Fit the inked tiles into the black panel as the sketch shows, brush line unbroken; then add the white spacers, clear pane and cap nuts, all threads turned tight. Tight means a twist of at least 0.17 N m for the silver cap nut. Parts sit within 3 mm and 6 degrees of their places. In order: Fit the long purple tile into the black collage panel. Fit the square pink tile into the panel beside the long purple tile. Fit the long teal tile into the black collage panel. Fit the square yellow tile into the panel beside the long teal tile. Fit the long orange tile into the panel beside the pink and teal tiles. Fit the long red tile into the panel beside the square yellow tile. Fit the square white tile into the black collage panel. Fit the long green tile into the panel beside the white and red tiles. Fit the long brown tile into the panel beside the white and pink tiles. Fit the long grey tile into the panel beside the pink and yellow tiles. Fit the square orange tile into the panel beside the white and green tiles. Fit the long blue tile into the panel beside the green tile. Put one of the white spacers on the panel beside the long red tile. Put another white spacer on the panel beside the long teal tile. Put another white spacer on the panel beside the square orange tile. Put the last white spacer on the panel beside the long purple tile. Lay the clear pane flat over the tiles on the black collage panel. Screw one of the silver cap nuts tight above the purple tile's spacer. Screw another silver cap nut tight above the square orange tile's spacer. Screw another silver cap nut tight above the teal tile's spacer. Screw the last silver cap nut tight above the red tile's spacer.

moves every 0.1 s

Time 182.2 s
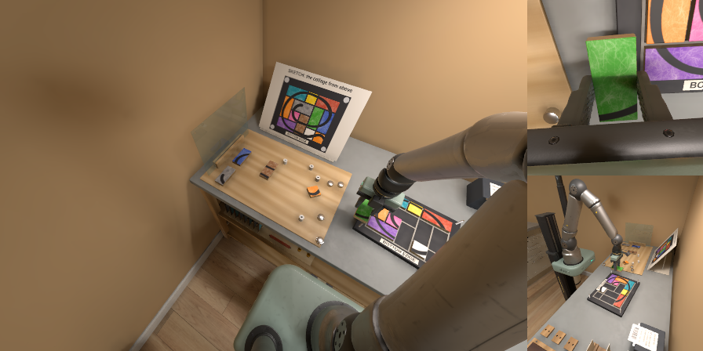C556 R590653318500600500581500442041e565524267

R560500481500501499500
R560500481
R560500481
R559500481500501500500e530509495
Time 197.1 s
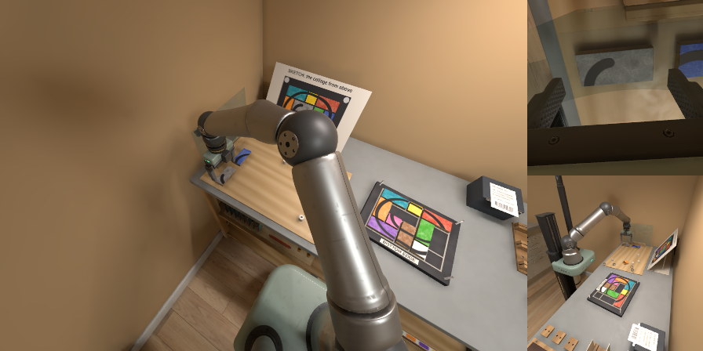C556 R460657364500600500553500585104e518558307

R501517501
R500519501
R500516500
R500511500
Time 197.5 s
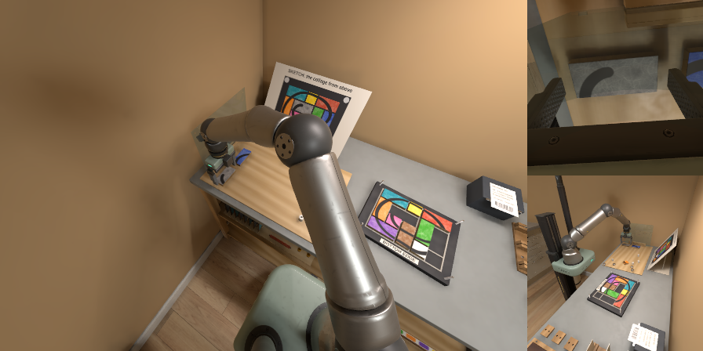C556 R460664364500600500553500585104e517562309

R500505500500499500500
R500502500
hold
hold
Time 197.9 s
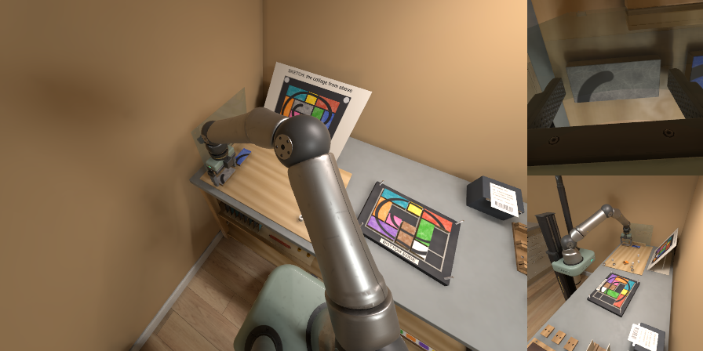C556 R460666364500600500553500585104e517563309

R500500500500500500473
hold
hold
hold
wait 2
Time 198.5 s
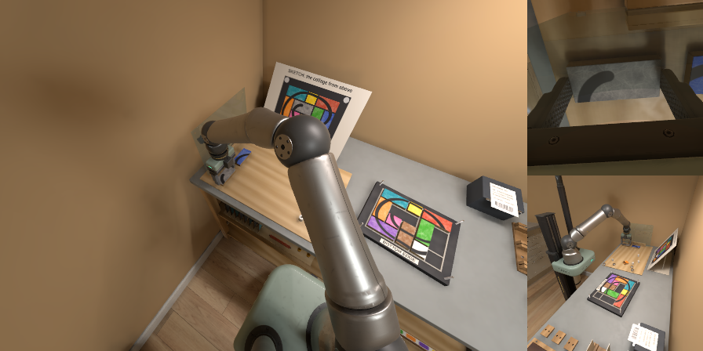C556 R460666364500600500553500585089e517563309

R500491500
R501481499500501500500
R509472497500503500500
R519470495500506500500
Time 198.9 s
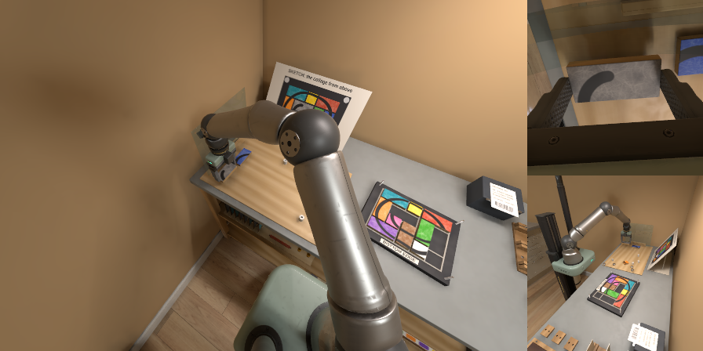C556 R463657364500600500555500583089e519558307

R535479491500510500500
R549491487500514500500
R557498485499517500500
R560499483499517500500
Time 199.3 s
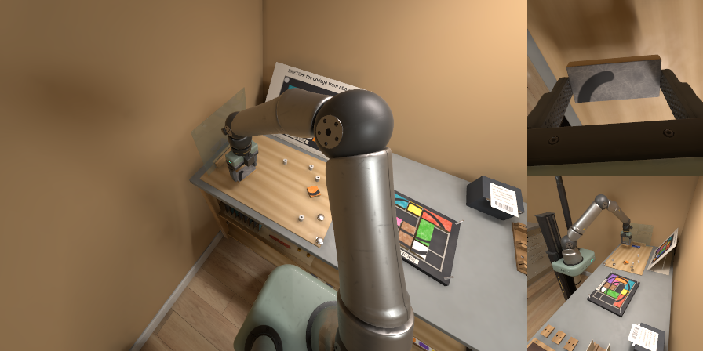C556 R485653358500600500573500569089e530545300

R562500483500517500500
R562500483500518500500
R561500483499518500500
R562500483499517499500
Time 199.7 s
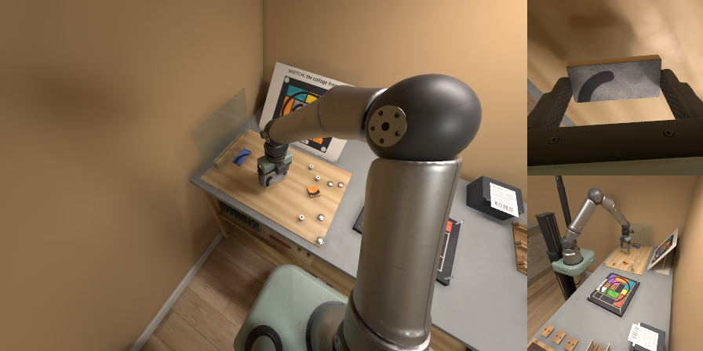C556 R512653350500600500588500547089e542535290

R562499483499517499500
R562500483500518500500
R561500483500518500500
R561500483500517500500
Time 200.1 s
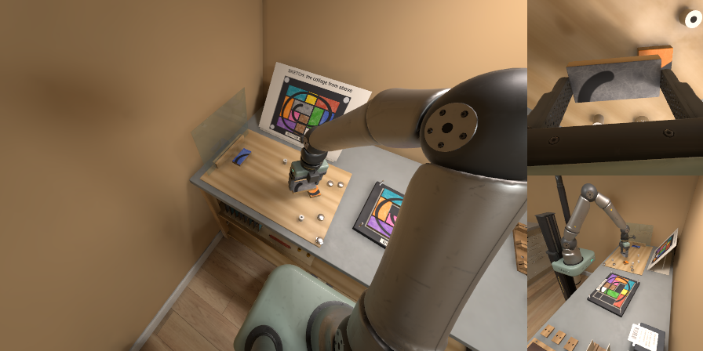C556 R540653342500600500598500521089e552529282

R561500484500517500500
R562500484499517499500
R562500483499517499500
R561500483500518500500
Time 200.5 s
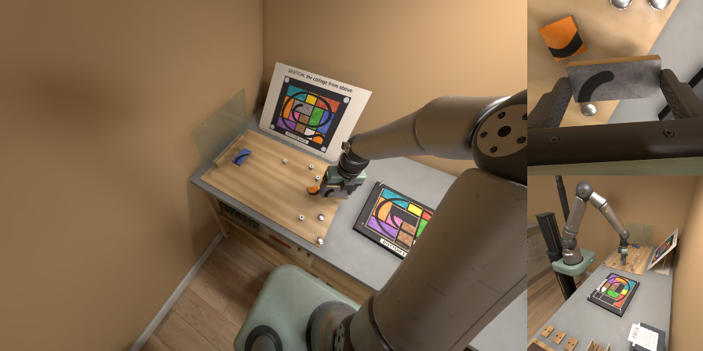C556 R567653335500600500600500494089e560527275

R561499483500518500500
R562500483500517499500
R562500484500517499500
R562500484500517500500
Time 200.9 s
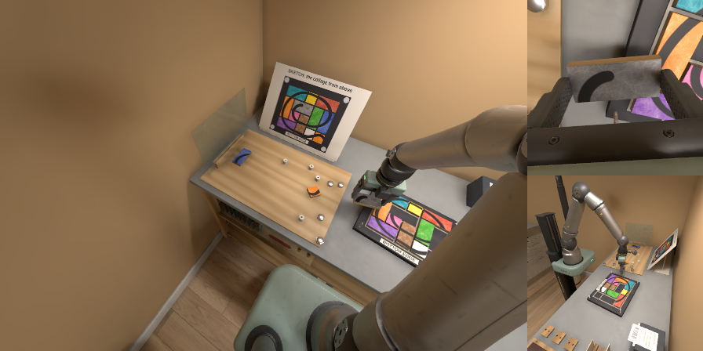C556 R595653327500600500595500468089e569527272

R561500483500518500500
R560500483500517499500
R555501485500516499500e524508497
R547502487500514500500
